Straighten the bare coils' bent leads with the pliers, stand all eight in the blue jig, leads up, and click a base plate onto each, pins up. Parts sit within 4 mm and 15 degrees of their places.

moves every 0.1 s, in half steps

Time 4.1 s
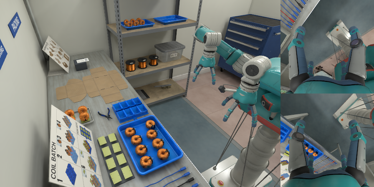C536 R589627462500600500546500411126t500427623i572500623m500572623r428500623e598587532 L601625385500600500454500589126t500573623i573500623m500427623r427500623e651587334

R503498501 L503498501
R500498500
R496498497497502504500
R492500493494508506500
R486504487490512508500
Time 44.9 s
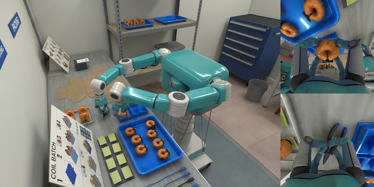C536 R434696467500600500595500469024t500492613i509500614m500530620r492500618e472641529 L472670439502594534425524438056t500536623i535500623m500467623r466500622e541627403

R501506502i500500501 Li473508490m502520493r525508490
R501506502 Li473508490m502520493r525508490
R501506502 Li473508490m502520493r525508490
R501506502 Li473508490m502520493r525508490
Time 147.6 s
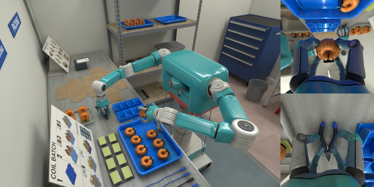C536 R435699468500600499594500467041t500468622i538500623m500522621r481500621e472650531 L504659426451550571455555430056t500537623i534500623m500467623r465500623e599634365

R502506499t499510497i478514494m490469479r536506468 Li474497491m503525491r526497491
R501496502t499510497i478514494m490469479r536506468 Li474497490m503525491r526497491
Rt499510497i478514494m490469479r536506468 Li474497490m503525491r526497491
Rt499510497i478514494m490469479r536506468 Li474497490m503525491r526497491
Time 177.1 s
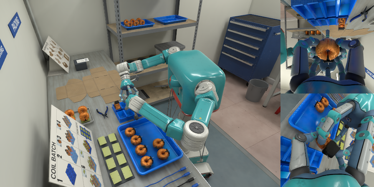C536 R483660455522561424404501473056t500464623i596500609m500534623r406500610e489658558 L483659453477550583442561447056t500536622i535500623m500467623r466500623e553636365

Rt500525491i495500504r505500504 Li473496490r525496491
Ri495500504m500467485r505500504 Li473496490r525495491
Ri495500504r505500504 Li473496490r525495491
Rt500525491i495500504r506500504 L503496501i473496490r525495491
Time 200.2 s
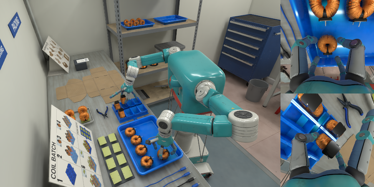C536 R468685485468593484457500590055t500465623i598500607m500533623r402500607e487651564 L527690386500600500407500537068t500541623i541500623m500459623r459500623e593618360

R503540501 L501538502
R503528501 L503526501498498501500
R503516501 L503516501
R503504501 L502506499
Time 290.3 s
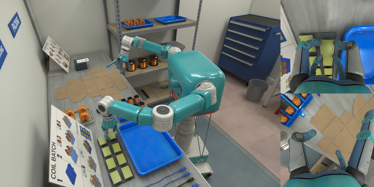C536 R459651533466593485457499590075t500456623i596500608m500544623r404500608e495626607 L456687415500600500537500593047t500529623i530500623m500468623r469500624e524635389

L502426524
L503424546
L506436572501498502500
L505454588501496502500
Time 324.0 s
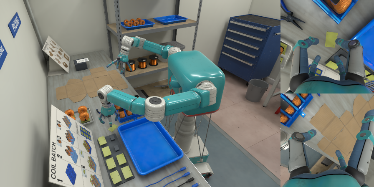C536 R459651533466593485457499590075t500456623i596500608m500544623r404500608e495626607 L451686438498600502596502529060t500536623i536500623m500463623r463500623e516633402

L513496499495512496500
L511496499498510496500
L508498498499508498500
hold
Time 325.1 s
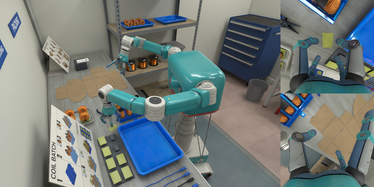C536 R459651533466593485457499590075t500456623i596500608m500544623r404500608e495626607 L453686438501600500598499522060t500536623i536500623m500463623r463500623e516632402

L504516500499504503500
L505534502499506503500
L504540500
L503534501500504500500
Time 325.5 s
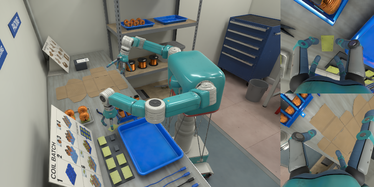C536 R459651533466593485457499590075t500456623i596500608m500544623r404500608e495626607 L453693438500600500598500519060t500536623i536500623m500463623r463500623e516635401

L503526501
L503518501
hold
hold
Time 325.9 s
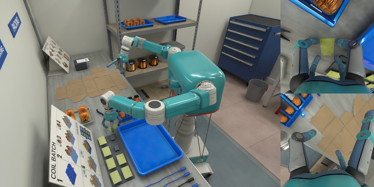C536 R459651533466593485457499590075t500456623i596500608m500544623r404500608e495626607 L453697438500600500598500518060t500536623i536500623m500463623r463500623e516638401

hold
L502498499
L502502499
L502504499
L501504502
L501504502
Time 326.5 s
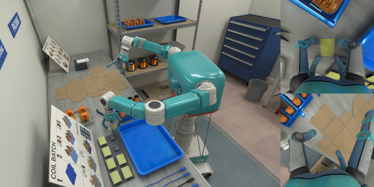C536 R459651533466593485457499590075t500456623i596500608m500544623r404500608e495626607 L453698438500600500598500518060t500536623i536500623m500463623r463500623e516638401

L502504499
L502502499
L502504499
L502506499
L502498499
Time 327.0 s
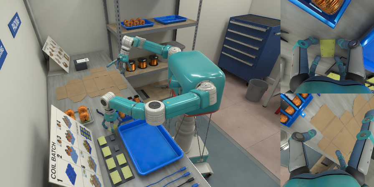C536 R459651533466593485457499590075t500456623i596500608m500544623r404500608e495626607 L453699438499600500598501518060t500536623i537500623m500463623r463500623e516639401

hold
hold
hold
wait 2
Lt500493500i492500500m500507500r507500500
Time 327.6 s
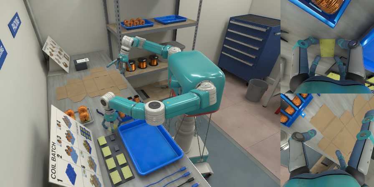C536 R459651533466593485457499590075t500456623i596500608m500544623r404500608e495626607 L453699438500600500598500518059t500536623i537500623m500463623r463500623e516639401

Lt500498500i498500500m500502500r502500500
Lt500495499i492500498m500507499r507500499
Lt500492498i486500497m500513497r513500497
Lt500491498i486500497m500513497r513500497
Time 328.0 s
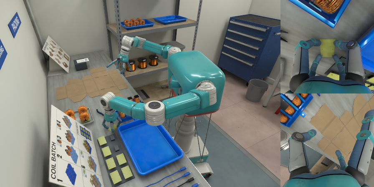C536 R459651533466593485457499590075t500456623i596500608m500544623r404500608e495626607 L453699438500600500598500518048t500530622i530500622m500469623r468500623e516639401

Li489500497r512500497
hold
hold
hold
hold
L501500502
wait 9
L502484499
L502468499
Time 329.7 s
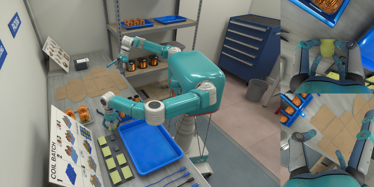C536 R459651533466593485457499590075t500456623i596500608m500544623r404500608e495626607 L453697437500600500598500518048t500530623i530500623m500469623r468500623e516639401

L501448502
L504436503500496500500
L505424504500482500500
L509424509500468500500
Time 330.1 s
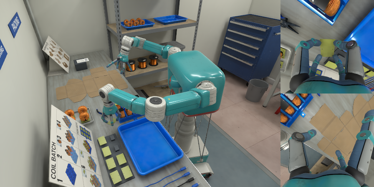C536 R459651533466593485457499590075t500456623i596500608m500544623r404500608e495626607 L454684438500600500596500526048t500530623i530500623m500469623r468500623e516632401

L515440510498454501500
L516460512498446501500
L517470514500444500500
L517470514500444500500
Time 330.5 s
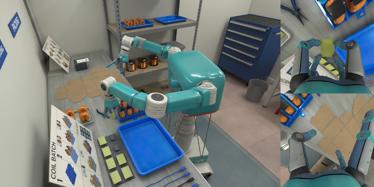C536 R459651533466593485457499590075t500456623i596500608m500544623r404500608e495626607 L456676440500600499582501557048t500530623i530500623m500469623r468500623e517627401

L518472513500444500500
L519472514500444500500
L524474519500444500500
L530478525500446500500
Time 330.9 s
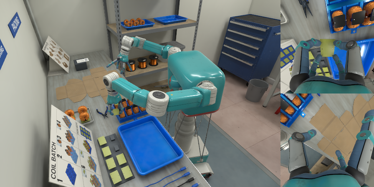C536 R459651533466593485457499590075t500456623i596500608m500544623r404500608e495626607 L461670444500600499548501588048t500530623i530500623m500469623r468500623e518623400

L539486533500460500500
L545494537500474500500
L538498532
L525500520
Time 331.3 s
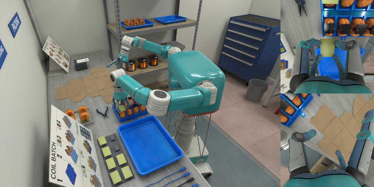C536 R459651533466593485457499590075t500456623i596500608m500544623r404500608e495626607 L469670451500600499533501594048t500530623i530500623m500469623r468500623e519622399

L512500509
L506500503
hold
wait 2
L502496499500498500500
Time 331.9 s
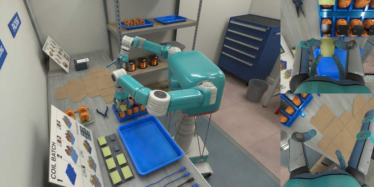C536 R459651533466593485457499590075t500456623i596500608m500544623r404500608e495626607 L470670452500600499533500594048t500530623i530500623m500469623r468500623e519622399

hold
hold
hold
L492506518
L483516535500498500500
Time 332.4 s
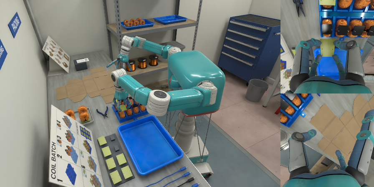C536 R459651533466593485457499590075t500456623i596500608m500544623r404500608e495626607 L469671453500600500532500595048t500530623i530500623m500469623r468500623e519622400

L479524541
L482526537
L487522526501498502500
L494516515
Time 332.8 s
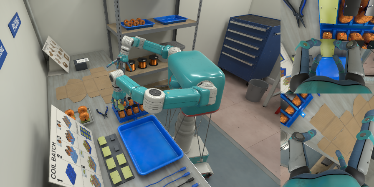C536 R459651533466593485457499590075t500456623i596500608m500544623r404500608e495626607 L465676461500600500531500595048t500530623i530500623m500469623r468500623e515625407

hold
L501500502
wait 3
L502498499
L502500499
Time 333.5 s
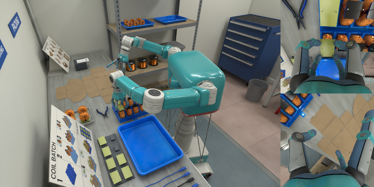C536 R459651533466593485457499590075t500456623i596500608m500544623r404500608e495626607 L465678461500600500531500595048t500530623i530500623m500469623r468500623e514626408

L503504501
L503504501
L503506501
L502506499
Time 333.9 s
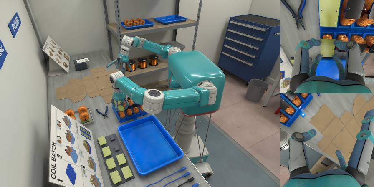C536 R459651533466593485457499590075t500456623i596500608m500544623r404500608e495626607 L465679461500600500531500595048t500530623i530500623m500469623r468500623e514627408

L502506499
L502504499
L503504501
L503506501
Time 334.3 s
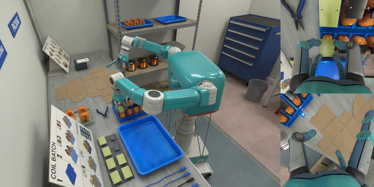C536 R459651533466593485457499590075t500456623i596500608m500544623r404500608e495626607 L465680461500600500531500595048t500530623i530500623m500469623r468500623e514627408

L502498499
hold
L500496500
hold
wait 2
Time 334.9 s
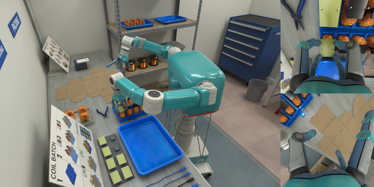C536 R459651533466593485457499590075t500456623i596500608m500544623r404500608e495626607 L465680461500600500531500595048t500530623i530500623m500469623r468500623e514627408

L503498501
L504502500
L504506500
L504510500
L503512501
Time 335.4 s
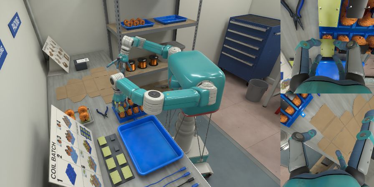C536 R459651533466593485457499590075t500456623i596500608m500544623r404500608e495626607 L465681461500600500531500595047t500530623i530500623m500470623r469500623e514628407

L503516501
L503520501
L503524501
L503526501
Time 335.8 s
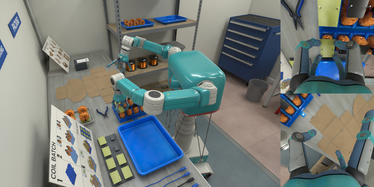C536 R459651533466593485457499590075t500456623i596500608m500544623r404500608e495626607 L465682461499600499531501595047t500530623i530500623m500470622r469500622e514628407

L501526502
hold
L501518502
L501510502
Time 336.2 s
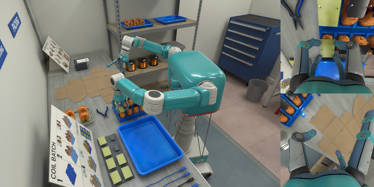C536 R459651533466593485457499590075t500456623i596500608m500544623r404500608e495626607 L465682461500600499531502595047t500530623i530500623m500470621r469500622e514628408

L501502502
L501496502
L502496504
L502496504
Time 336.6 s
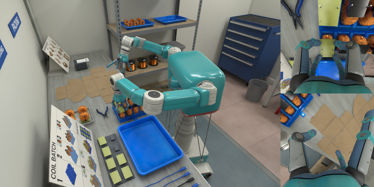C536 R459651533466593485457499590075t500456623i596500608m500544623r404500608e495626607 L465681461500600499531501595047t500530623i530500623m500470622r469500622e514628407

hold
L502496504
hold
Lt500496499i493500498m500507498r507500498
Lt500501500i499500500m500501500r501500500
Lt500504501i504500501m500497501r497500501
Lm500496501r496500501
Lt500503501i505500501m500496501
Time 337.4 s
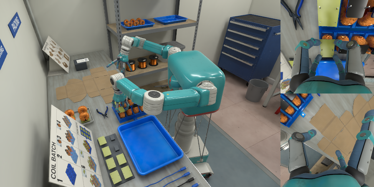C536 R459651533466593485457499590075t500456623i596500608m500544623r404500608e495626607 L465681461500600499531500595050t500532623i531500623m500468623r468500623e514628407

Lt500501500i502500500m500496501
hold
Lm500499500
Lm500501500
L502494499
L502482499
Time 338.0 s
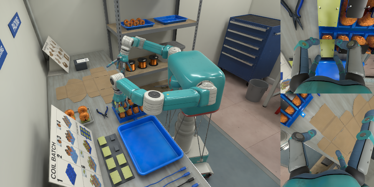C536 R459651533466593485457499590075t500456623i596500608m500544623r404500608e495626607 L465681461500600500531500595055t500534623i534500623m500465624r465500623e514628407

L502468499
L502450487
L505444468
L508462436500502500500
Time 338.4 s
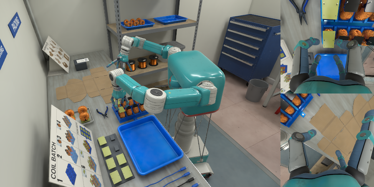C536 R459651533466593485457499590075t500456623i596500608m500544623r404500608e495626607 L466671456500600500531500595055t500534623i534500623m500466624r465500623e516623405

L510488407
L512502393500502500500
L512504393500504500500
L512504393
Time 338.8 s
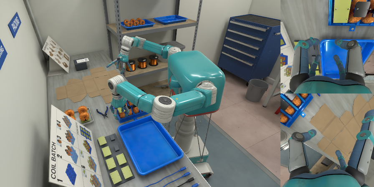C536 R459651533466593485457499590075t500456623i596500608m500544623r404500608e495626607 L468672437500600500533500595055t500534623i534500623m500466624r465500623e524624391

L512504393
L512504393500502500500
L513508395
L511512396500502500500
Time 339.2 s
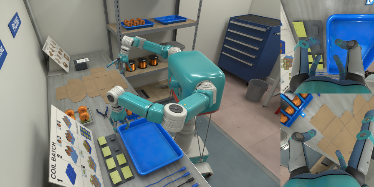C536 R459651533466593485457499590075t500456623i596500608m500544623r404500608e495626607 L470674411500600500534500594055t500534623i534500623m500466624r465500623e534625379

L511518396
L510522398
L510524403e534504474
L511522416
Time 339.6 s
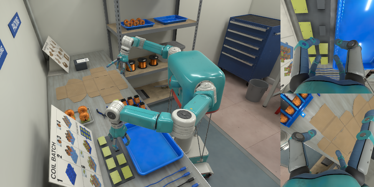C536 R459651533466593485457499590075t500456623i596500608m500544623r404500608e495626607 L472679389500600501535500594055t500534623i534500623m500466624r465500623e542627372

L509518433
L506512453
L504506470
L504502486
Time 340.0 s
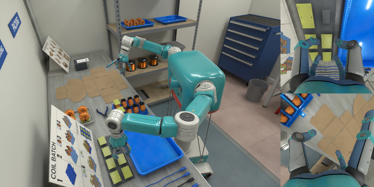C536 R459651533466593485457499590075t500456623i596500608m500544623r404500608e495626607 L473682380500600500535500594055t500534623i534500623m500466624r465500623e545628370

hold
L500496500
hold
hold
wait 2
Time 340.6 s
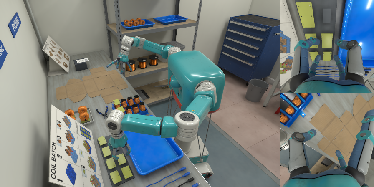C536 R459651533466593485457499590075t500456623i596500608m500544623r404500608e495626607 L473682380500600500535500594055t500534623i534500623m500466624r465500623e545628370

L501516502t500503500i502500500m500498500r498500500
L500538500500502500500
L501548497i502500500
L501546497
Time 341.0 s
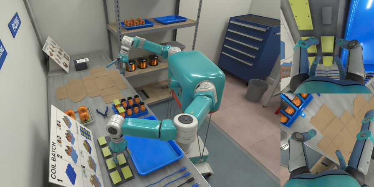C536 R459651533466593485457499590075t500456623i596500608m500544623r404500608e495626607 L472690380500600500535500594059t500537623i536500623m500464624r464500623e545631370

L501534502
L501522502
hold
hold
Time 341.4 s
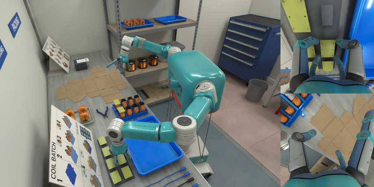C536 R459651533466593485457499590075t500456623i596500608m500544623r404500608e495626607 L472695380500600500535500594059t500537623i536500623m500464624r464500623e544634370

hold
hold
L503498501
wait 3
Lt500494500i495500500m500506500r505500500
hold
Lt500494500i495500500m500506500r505500500
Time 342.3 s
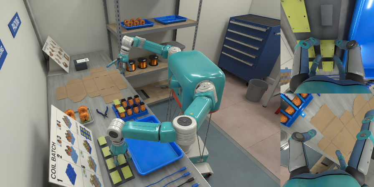C536 R459651533466593485457499590075t500456623i596500608m500544623r404500608e495626607 L472695380500600500535500594050t500532623i533500623m500468624r467500623e544634370

Lt500494500i495500500m500506500r505500500
Li495500500r506500500
Lt500496498i494500498m500507498r507500498
Lt500493497i489500496m500512496r512500496
Lt500491497i486500495m500515495r515500495
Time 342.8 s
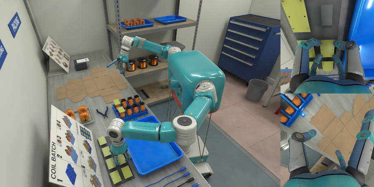C536 R459651533466593485457499590075t500456623i596500608m500544623r404500608e495626607 L472695380500600500535500594045t500529623i530500623m500470624r469500624e544634370

Lt500491497
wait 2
L502482499
L502466499
L500446500
L501434506
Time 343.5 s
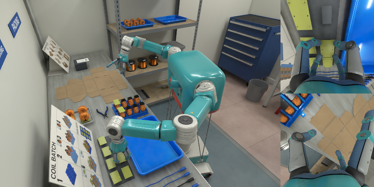C536 R459651533466593485457499590075t500456623i596500608m500544623r404500608e495626607 L472689380500600500535500594045t500529623i530500623m500470624r469500624e545631370

L500426530
L501430559
L499446585
L499466601499498498500
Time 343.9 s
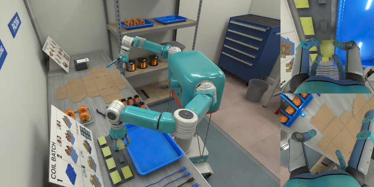C536 R459651533466593485457499590075t500456623i596500608m500544623r404500608e495626607 L472676388500600500535500594045t500529623i530500623m500470624r469500624e543626372

L499476606
L500476607500498500500e466486530
L500476607e463480536
L500478607e460486540
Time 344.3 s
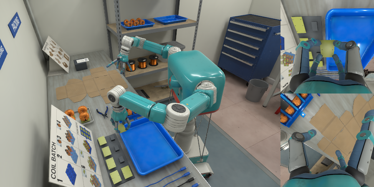C536 R459651533466593485457499590075t500456623i596500608m500544623r404500608e495626607 L472671414500600500534500594045t500529623i530500623m500470624r469500624e535623379

L500484607500498500500
L500488607
L500492607
L498494608
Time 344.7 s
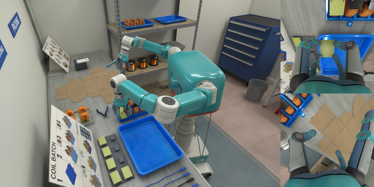C536 R459651533466593485457499590075t500456623i596500608m500544623r404500608e495626607 L471668437500600499533500594045t500529623i530500623m500470624r469500624e526622389

L498498608
L501500609
L501502605
L499502601
